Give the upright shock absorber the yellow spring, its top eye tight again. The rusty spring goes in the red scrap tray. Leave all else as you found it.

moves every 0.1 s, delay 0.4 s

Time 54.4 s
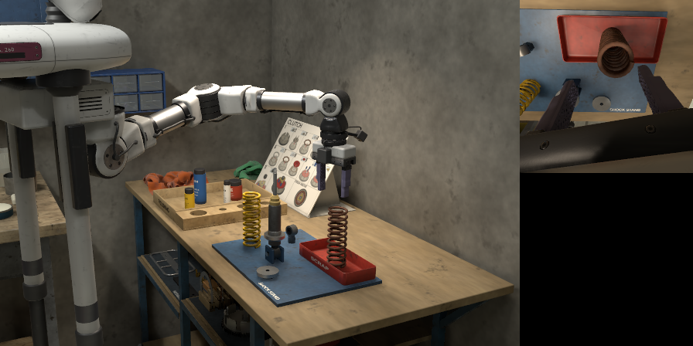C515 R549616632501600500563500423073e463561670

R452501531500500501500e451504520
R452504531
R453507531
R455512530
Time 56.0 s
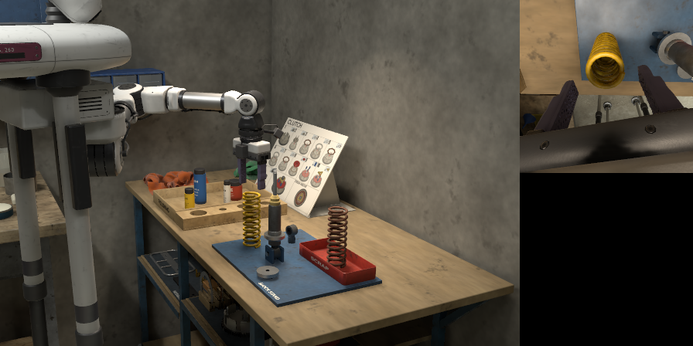C515 R500624664500600500563500423073e412567688

R500523500
R500512500
R500504500
hold
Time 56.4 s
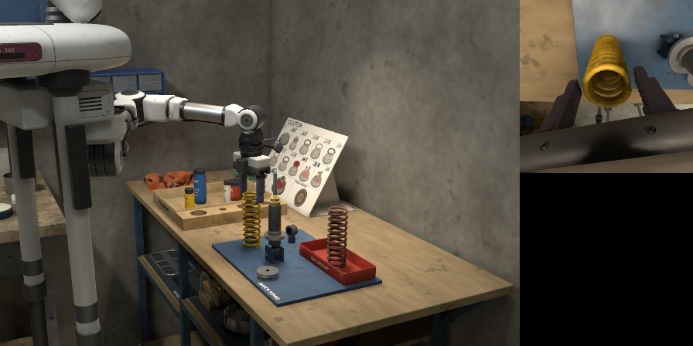C515 R499638664500600500563500423064e413573689

R500499500501499500460
R500500500501499500460
R500500500500500500460
hold
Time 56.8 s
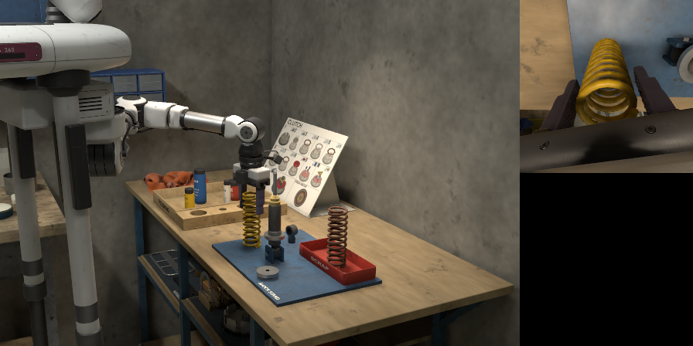C515 R499643664500600500563500423064e413575690

hold
R500500500500500500460
R500500500501500500490
R500500500501500500490
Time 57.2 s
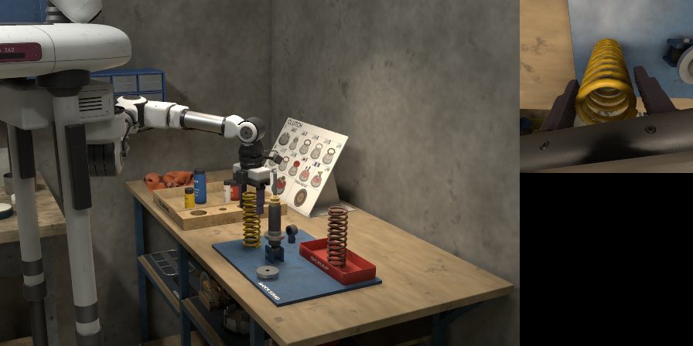C515 R499643664500600500564500423058e413575690

R500500500501500500490
R500500501
hold
hold
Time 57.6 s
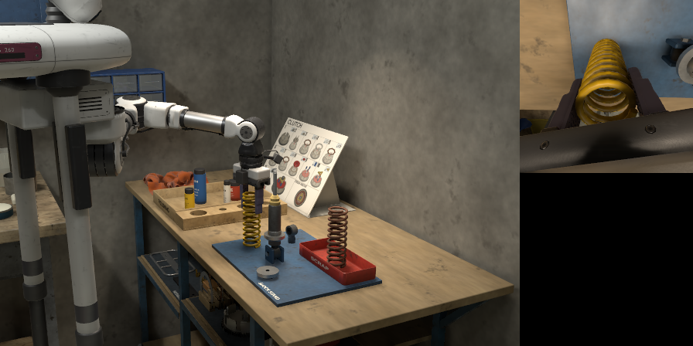C515 R499642664500600500564500423051e413575690

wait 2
R500486500
R500471500e498489499
R500455499500500500500
R500446499
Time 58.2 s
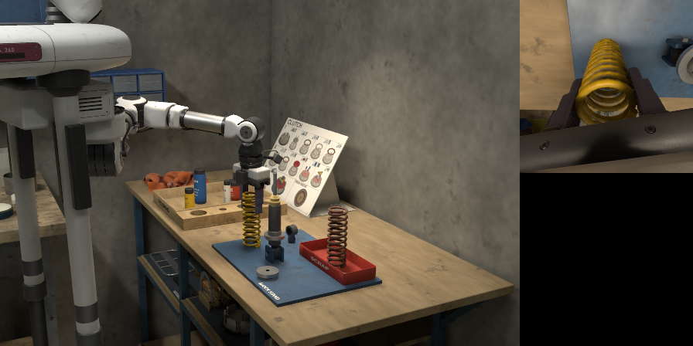C515 R499643664500600500564500423051e413575690

R500442499
R500442499
R500443499
R501443498
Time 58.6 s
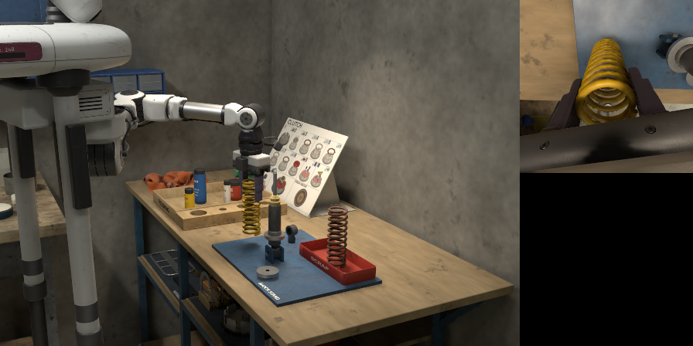C515 R499627664500600500564500423051e412568689

R502444496
R504444492
R507446487
R510449481
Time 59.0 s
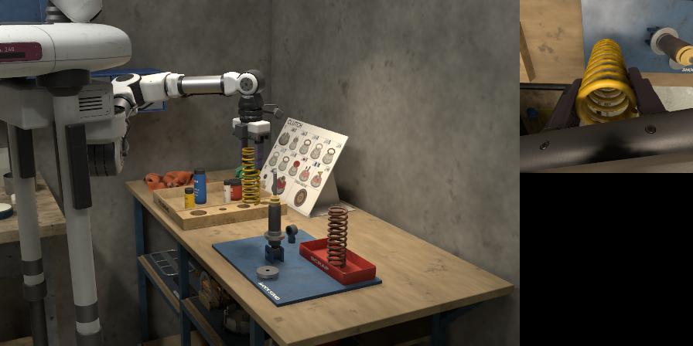C515 R499604664500600500564500423051e413557686

R515455474
R520461467
R524471460500501499500
R525482458e535489486
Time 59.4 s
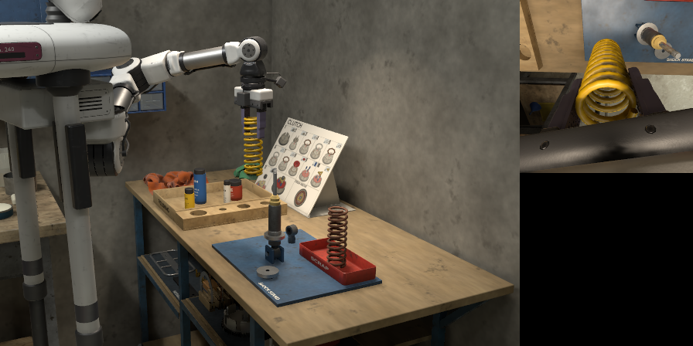C515 R502583660499600500564501423051e417546681

R521494464e533502493
R515503475e528511499
R508505487e516510501
hold
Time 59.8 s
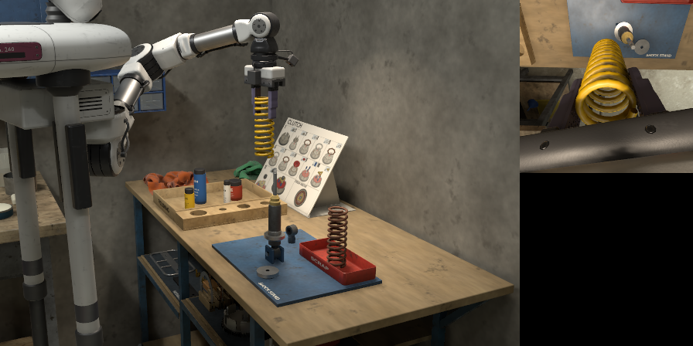C515 R511571645500600501563501423051e430538675

hold
hold
hold
R500513500
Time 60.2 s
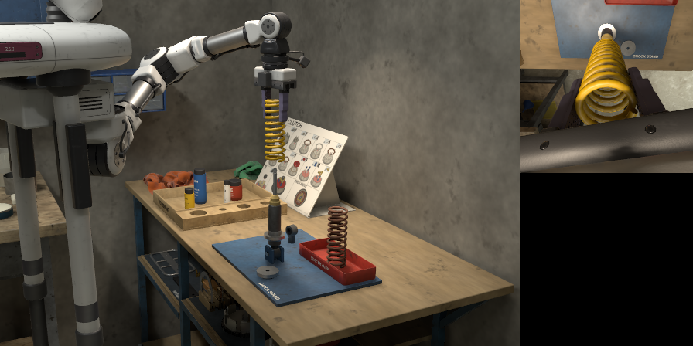C515 R515572638500600501563501423051e437541675

R501528501
R501543501
R500551501
R500555501
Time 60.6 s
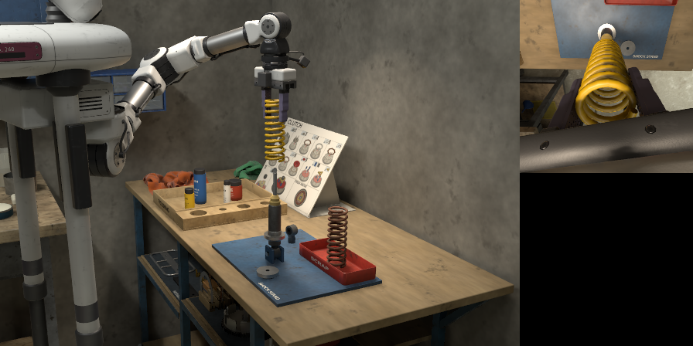C515 R515574638500600501563500423051e437542675

R500555501
R500554501
R500552500
R500542500e502523507
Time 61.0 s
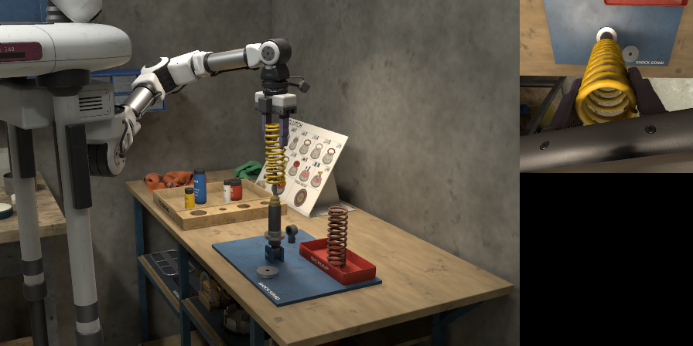C515 R515594638500600501563500423051e436550679

R500531500
R500522500
R500517500
R499509500
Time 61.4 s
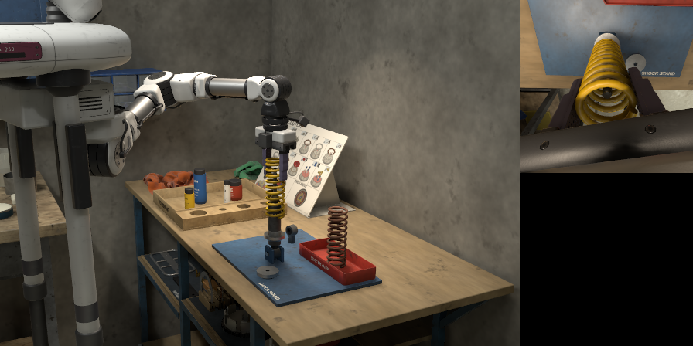C515 R515615638500600500563500423051e437560683

hold
hold
hold
R500500500500499500514
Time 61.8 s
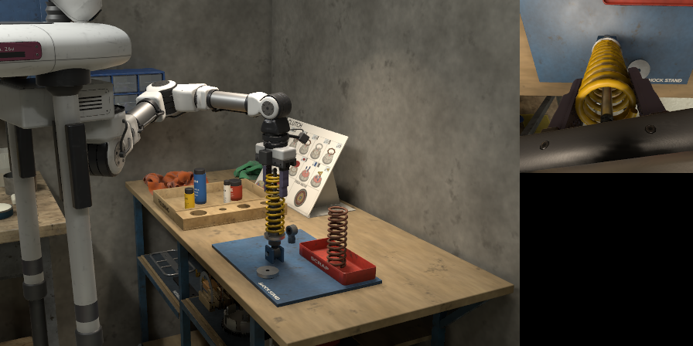C515 R515623638500600500563500423051e437564684

hold
hold
hold
hold
hold
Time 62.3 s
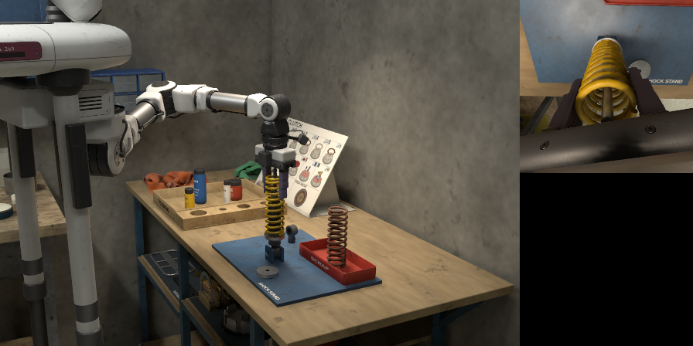C515 R515623638500600500564500423051e437564684

hold
hold
hold
R500485500
R500469500500500500511
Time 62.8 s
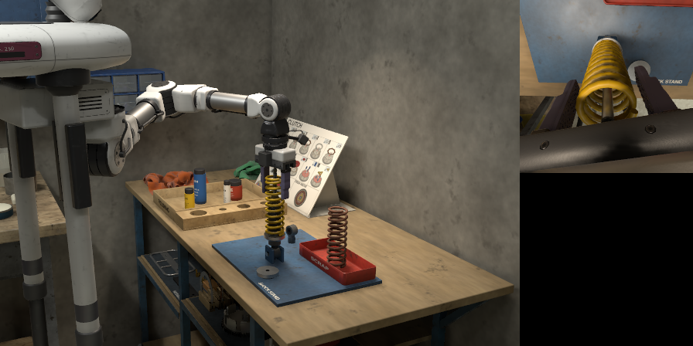C515 R515623638500600500564500423065e437564684

R500454499
R499450495
R495459479
R492477463
R491505456
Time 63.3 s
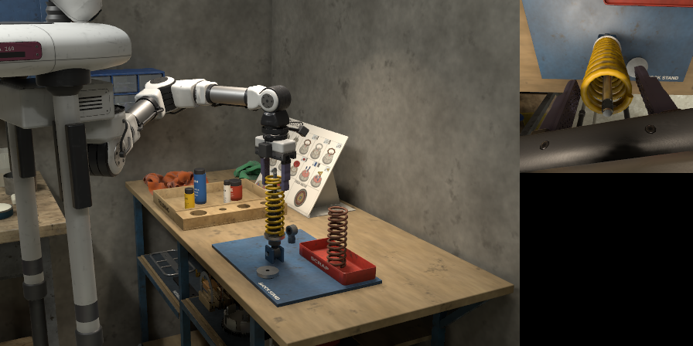C515 R515613638500600500564500423072e436559683

R492527459
R493544468
R495551477e515521501
R496555484
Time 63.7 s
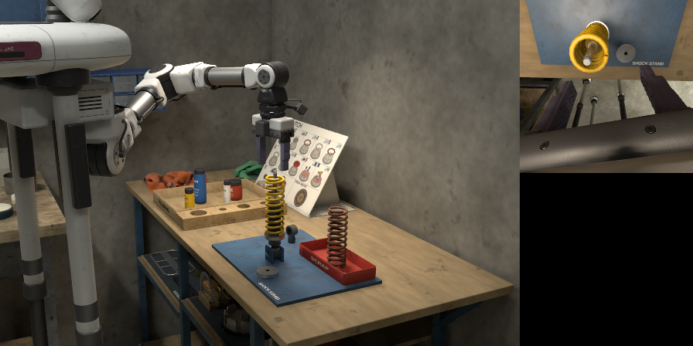C515 R513603626501600501564500423076e440552679

R498556488
R499556492
R499557494
R499558497
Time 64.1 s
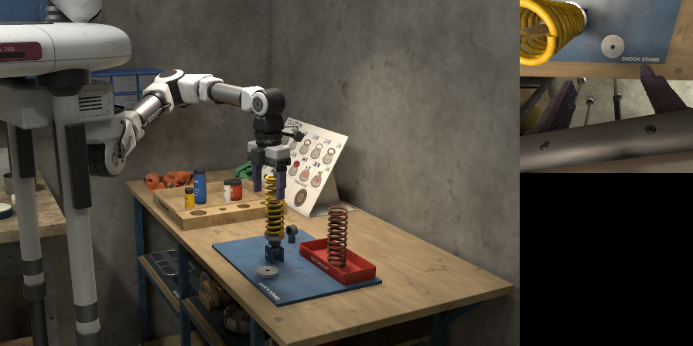C515 R510622615500600501564501423076e446559679

R500556498
R500547499
R500535500
R500519501
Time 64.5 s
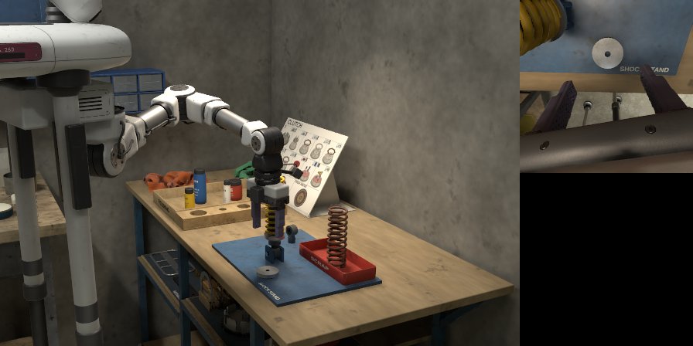C515 R509645613500600500564500423076e451569679

R500507500
hold
hold
hold
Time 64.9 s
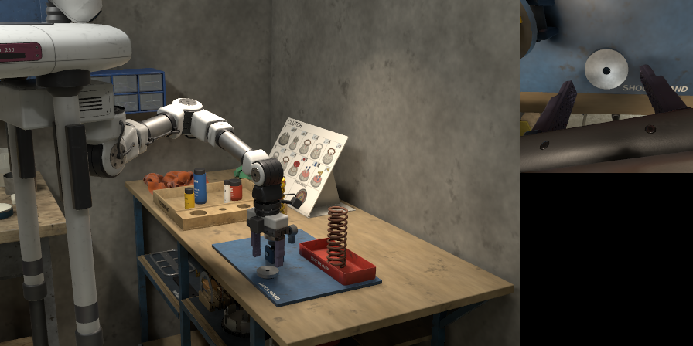C515 R509661612500600500564500423076e453577679

R500507500500500500491
R500515500
R500518500
R500516500
hold
R500504500
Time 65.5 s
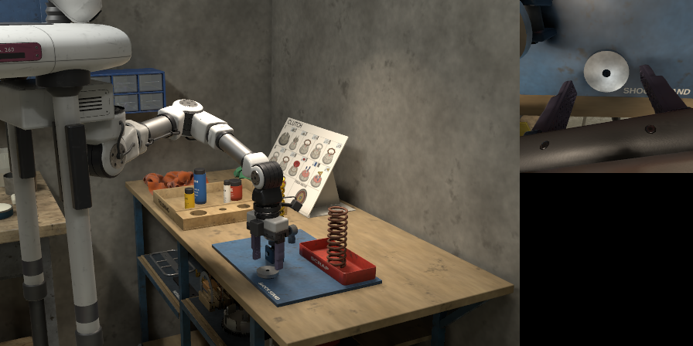C515 R509662612500600500564500423076e454578679

hold
R500500500500500500485
hold
hold
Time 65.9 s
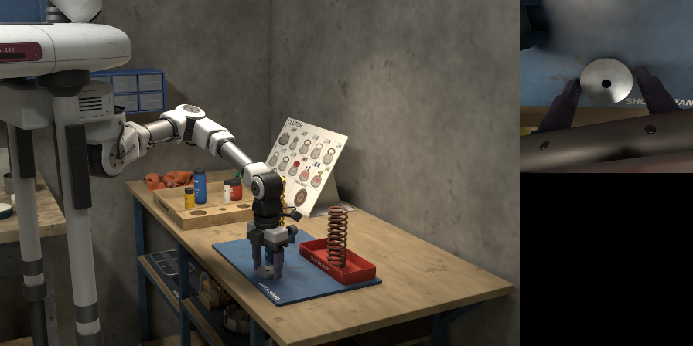C515 R509668612500600500564500423067e455580679

hold
R500500500500500500496
hold
hold
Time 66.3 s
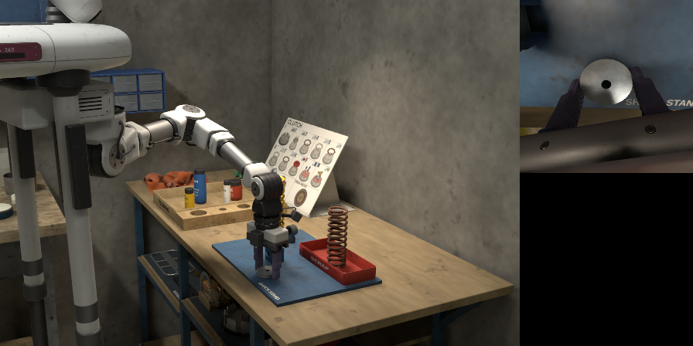C515 R509668612500600500564500423055e455581679

R500485500
R500469500e495486502
R500453500e492477502
R500446500e492475501
R500443502e489470501
R500442504e489471500
R500443505
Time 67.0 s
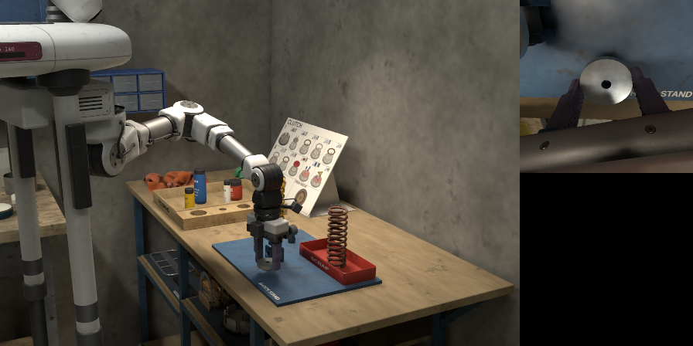C515 R509657612500600500564500423055e453575679

R501443507
R502444510
R503445513
R504446519
